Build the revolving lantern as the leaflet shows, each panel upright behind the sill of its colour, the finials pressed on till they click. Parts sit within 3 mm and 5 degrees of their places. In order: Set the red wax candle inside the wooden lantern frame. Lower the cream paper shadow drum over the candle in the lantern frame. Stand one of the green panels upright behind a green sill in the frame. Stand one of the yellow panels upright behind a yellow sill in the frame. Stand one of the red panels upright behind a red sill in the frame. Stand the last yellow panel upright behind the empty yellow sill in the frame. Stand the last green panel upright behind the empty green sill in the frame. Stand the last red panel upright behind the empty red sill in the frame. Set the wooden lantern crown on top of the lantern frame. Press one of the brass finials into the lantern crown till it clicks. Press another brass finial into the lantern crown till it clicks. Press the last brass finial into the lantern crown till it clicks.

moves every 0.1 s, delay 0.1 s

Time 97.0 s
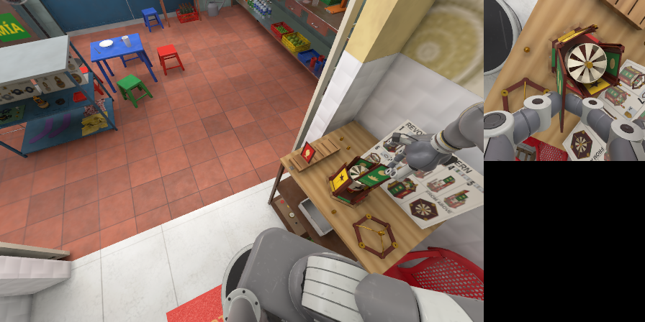C559 R627648334495599513550491586000t500487675i530595676m500508677r470594676e633587225

hold
hold
R500500498
R501501498
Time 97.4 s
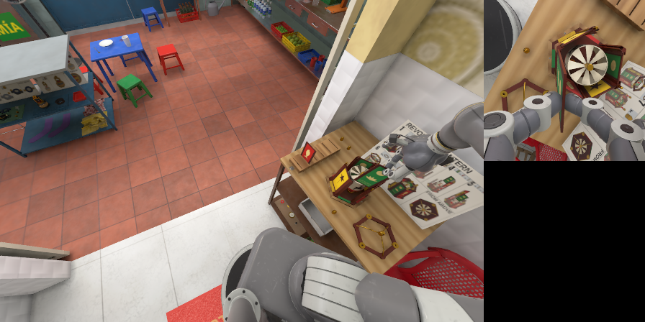C559 R627648334496599513550491586000t500487675i530595676m500508677r470594676e634587223

R502503498
R501505498
R499505500
R498505500
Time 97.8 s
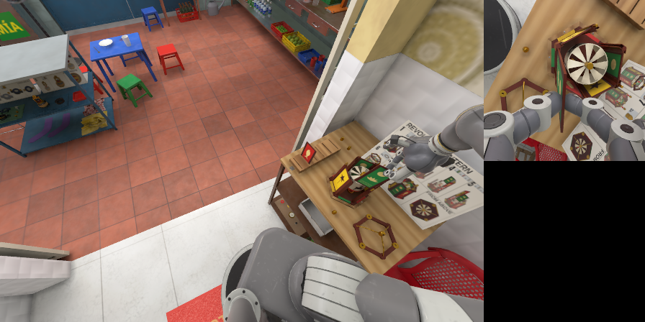C559 R628650334496599513550491586000t500487675i530595676m500508677r470594676e634588223

R498506500
R499506499
R500505498
R501505497
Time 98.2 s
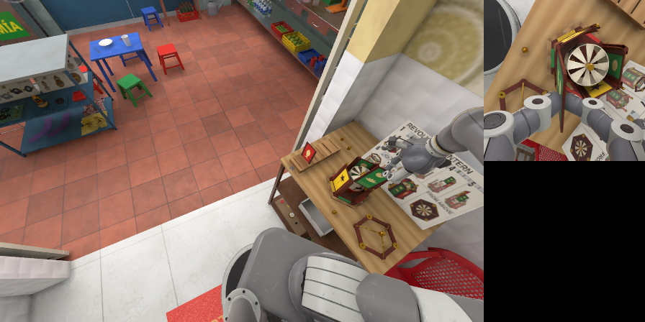C559 R629652333496599513550491586000t500487675i530595676m500508677r470594676e635589222

R501504497
R499504498
R498505499
R498506500
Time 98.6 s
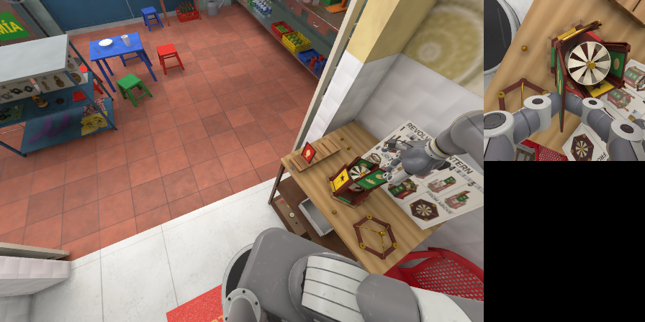C559 R629654333496599513550491586000t500487675i530595676m500508677r470594676e635591222

R498505500
hold
hold
hold
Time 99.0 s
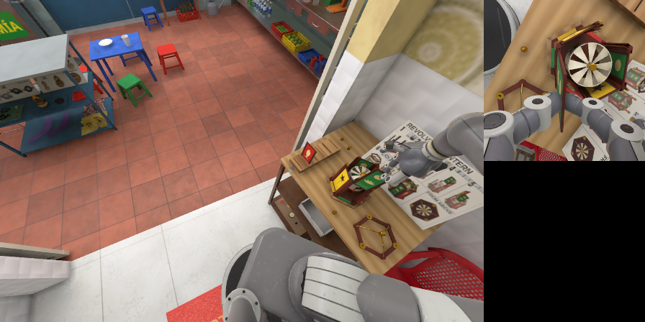C559 R629655333496599513550491586000t500487675i530595676m500508677r470594676e635591222

R497504500500500499500
R495507501499500497500e505504518
R493510503498500496500
R492513504497500495500t500508496m500488495
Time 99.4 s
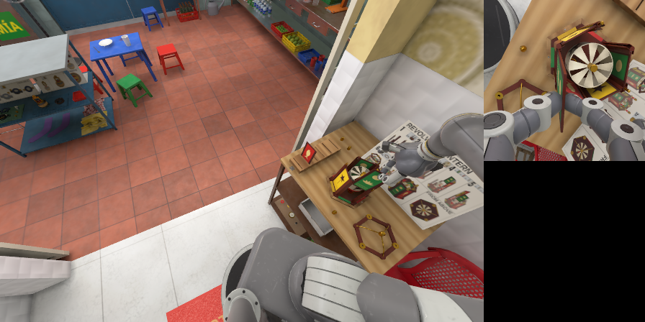C559 R627659334500599511550491586000t500487675i530595676m500508677r470594676e636592224

R492514503497499495500
R493514502497499496500
R496518501
R498523500
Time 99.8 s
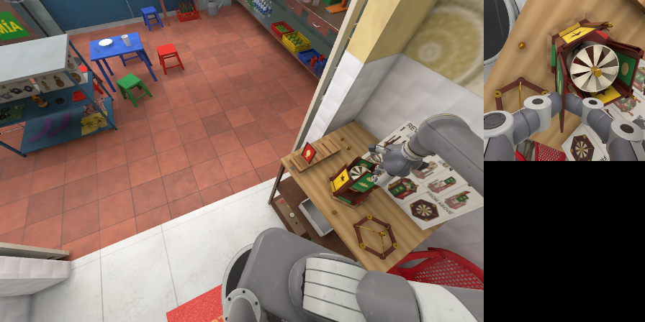C559 R625667335505600507549492587000t500487675i530595676m500508677r470594676e637591230

R499528499e507522513
R499532499e508527513
R499533499e507526514
R499532499e506525513
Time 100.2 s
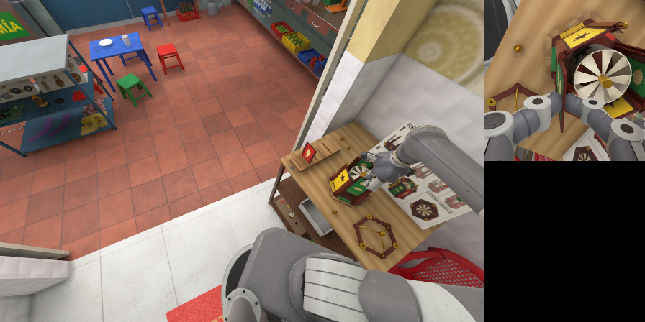C559 R625680335504600507549492587000t500487675i530595676m500508677r470594676e639600231

R499528499e505523512
R499523499e504519512
R499517499e503514512
R499511499e502510512
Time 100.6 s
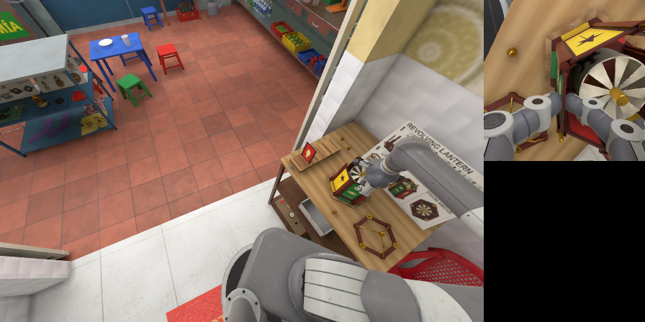C559 R625689336504600507549492587000t500487675i530595676m500508677r470594676e640607231

R499506499e502508511
hold
hold
hold
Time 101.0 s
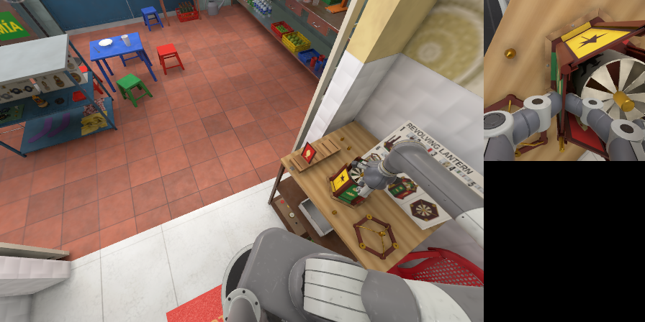C559 R625691336505600507549491587000t500487675i530595676m500508677r470594676e640609231

R499499499t500506498m500491497
R499498500t500502499m500497499
R499493500t500499500m500501500
R499487500t500498500m500502500
R498479501500502500500t500497500m500503500
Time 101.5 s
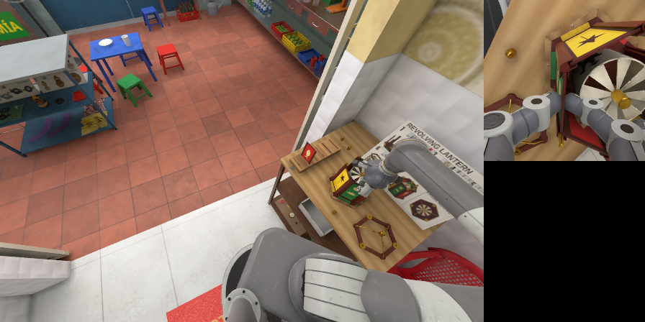C559 R625687336505600507549491587001t500485675i530595676m500509678r470594676e640606231

R495474504500503500500t500496500m500504500e499483517
R487474515500504500500t500486500i500514493m500514500r500513493e499482530
R479479525500506500500t500488500i500520489m500514500r500517491e499481542
R473485533500508500500t500492500i500522486r500522488e497481551
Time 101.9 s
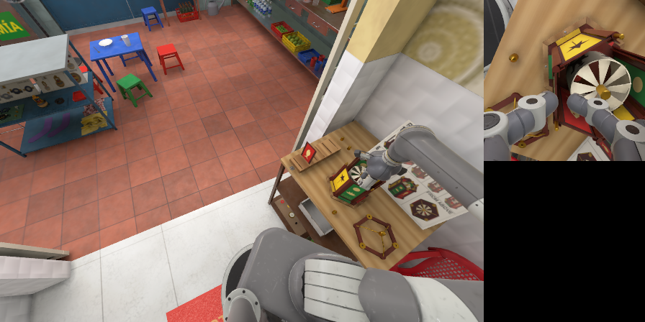C559 R618676344505600507556491582024t500474675i530610669m500521678r470607670e638597239

R470492536500510500500i500515489r500515490e495486556
R468496537500511500500i500511491r500512491e493490556
R469498537501511500500i500507494r500507494e490493557
R469498537501511500500i500505496r500510492e487495556
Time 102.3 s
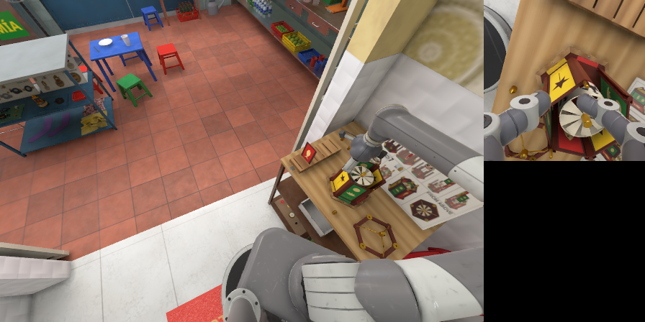C559 R607674359506600506568491573029t500473675i530622659m500525678r470617663e635589260

R469498537501511500500r500509492e484496555
R469499537501510500500r500504496e482498553
R469501536501510500500r500501499e480501552
R470505536501510500500e478506552
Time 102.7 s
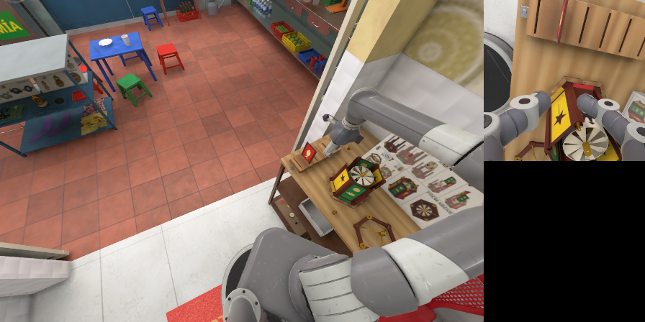C559 R592674378507600505580492559029t500473675i530625657m500525678r470625657e627585280

R471509534501509499500e478511549
R476516527501507499500
R484522518502505500500
R493521508
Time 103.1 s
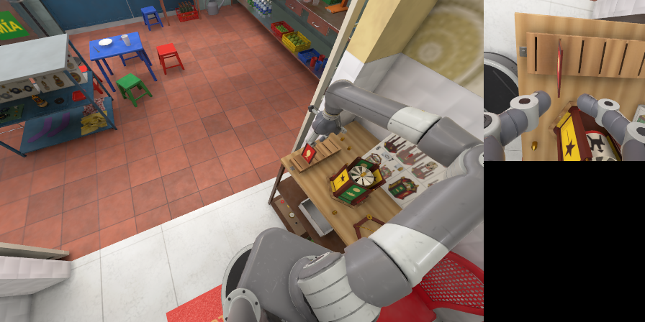C559 R583680388508600504586491551029t500473675i530625657m500525678r470625657e620588296

R498517501501501500500
R499510499
hold
hold
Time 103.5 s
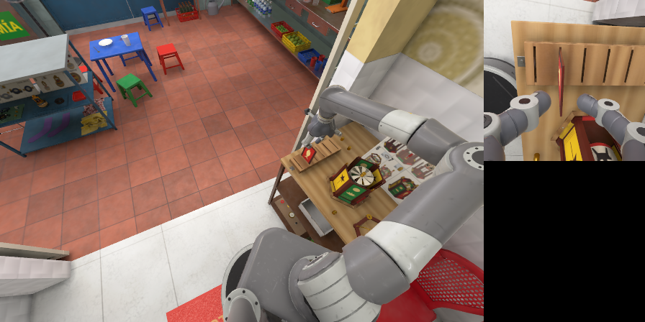C559 R582685389508600504586491550029t500473675i530625657m500525678r470625657e619591297

hold
R500504498t500504500m500496500
R500508498
R499511498m500496500
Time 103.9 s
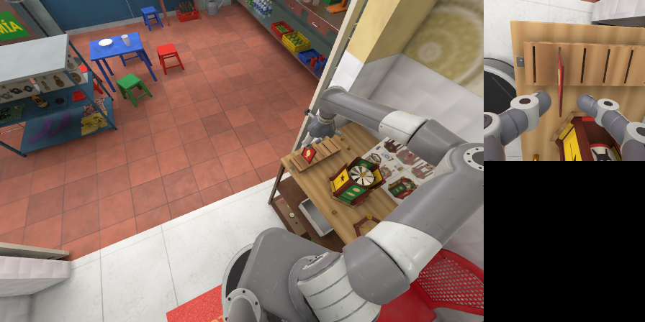C559 R583686389508600505586491550024t500475675i530625657m500522678r470625657e620591297

R499512498t500504500m500495500
R499511498
R499509499t500504500m500495500
R499506499m500495500e499514507
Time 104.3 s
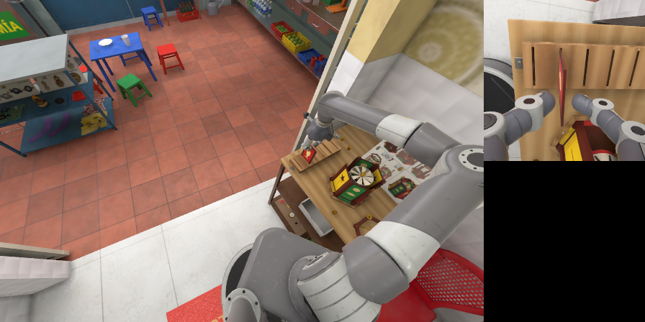C559 R583691389508600505586491550016t500478675i530625657m500518678r470625657e620594298

R500504499t500504500m500495500
Rt500503501m500495500
Rt500503501m500495500
Rt500504500m500495500
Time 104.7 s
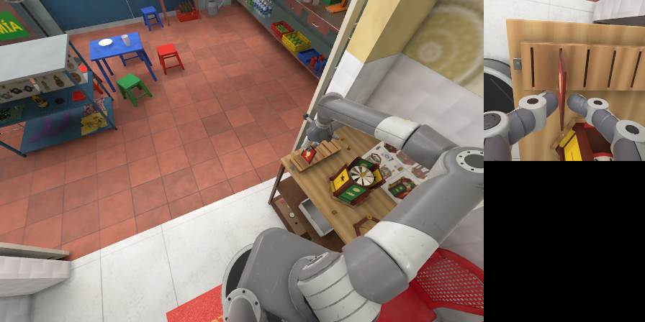C559 R583692389508600505586491550007t500482676i530625657m500512678r470625657e620595298

Rt500505500m500495500
Rt500505500m500496500
R499499499t500505500
R499494499t500502499i500499501m500496498r500499501
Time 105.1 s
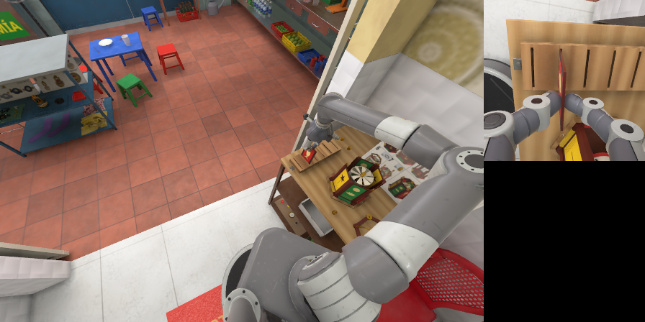C559 R583692389508600505586491550000t500486676i530625657m500509679r470625657e620595298

R499487499t500505497i500494505m500490495r500494505
R500479498501503500500t500508496i500493506m500484492r500493506
R501473498500507500500t500508496i500493506r500493506
R503471497500511500500t500509496i500492506r500492506e493486502
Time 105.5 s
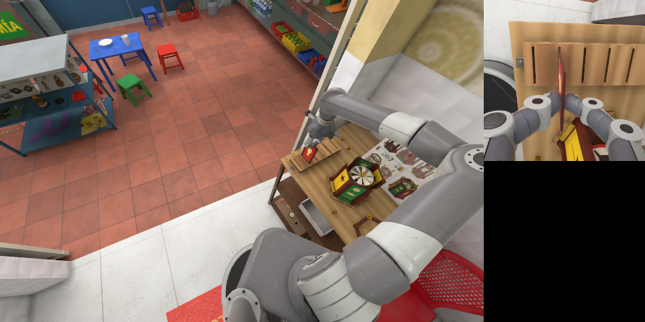C559 R583683388508600505589490545000t500486675i530619662m500507678r470619662e619589296

R505472495501515500500i500492506r500492506e494486500
R508475493501517500500i500492506r500492506e495486498
R510477493500517500500i500492505r500492505
R511480493500516500500i500492505r500492505
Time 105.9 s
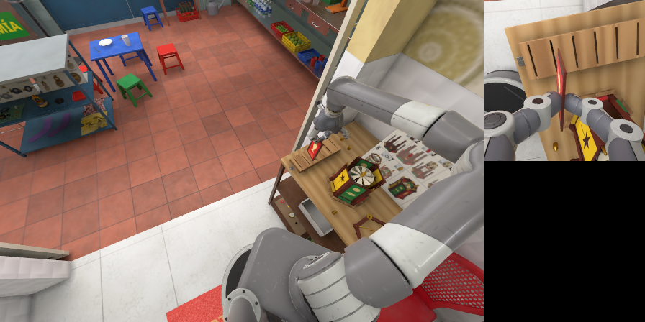C559 R587672386509599504597490522000t500486675i530610669m500507678r470610669e617579292

R511482492501516500500i500493504r500492505
R512483491501517500500i500493504r500492505
R513484490500517500500
R513485491500517500500i500495502r500496502
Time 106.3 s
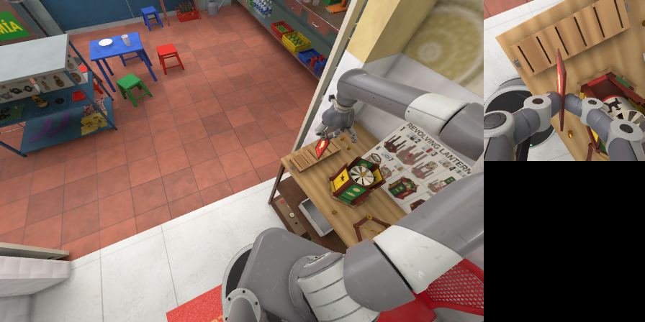C559 R593663382510599502599490493000t500486675i530601674m500507678r470600675e616570287

R513486491501517500500e497496500
R513487491501516499500i500497501
R513488490501516499500i500496502r500499500
R513487490501517500500
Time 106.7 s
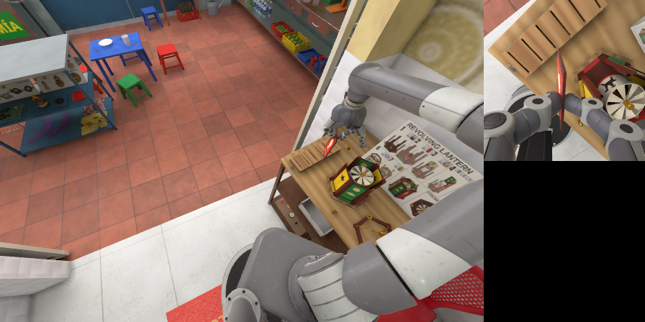C559 R600657379511599501594490467000t500486675i530596676m500507678r470598675e614563282

R513488490501517500500r500498501
R514488490501516499500m500486494r500497501
R515488490501516499500
R515488489501517499500
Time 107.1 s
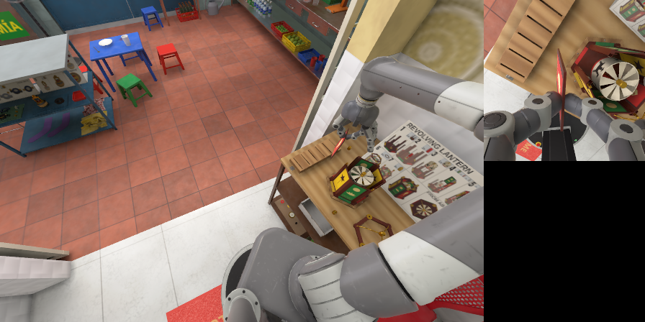C559 R606652375512599500582490444000t500486675i530595677m500507678r470595676e611557277

R516489488501517499500e499499502
R517488488501516500500
R518487488501516500500
R518487487501516499500
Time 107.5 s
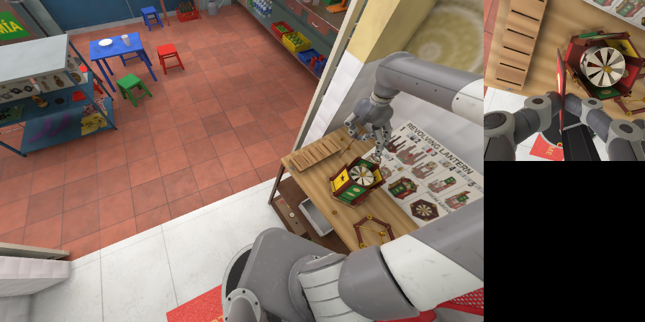C559 R613647370512599499568491427000t500486675i530595677m500507678r470595676e609552272

R518489487501515499500
R517494488501513499500
R515500490501510499500
R508507493500505499500
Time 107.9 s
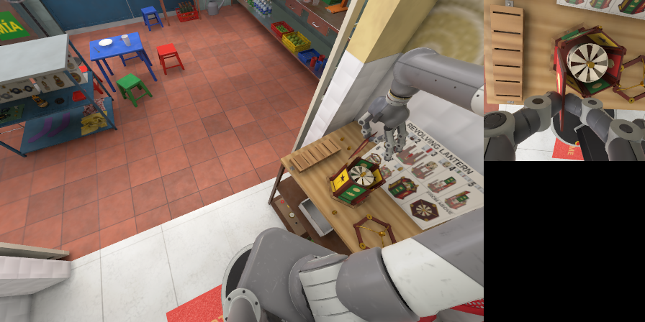C559 R621644366513599498551491415000t500486675i530595677m500507678r470595676e607549268

R502512497500502500500
R499509499
hold
R499500498
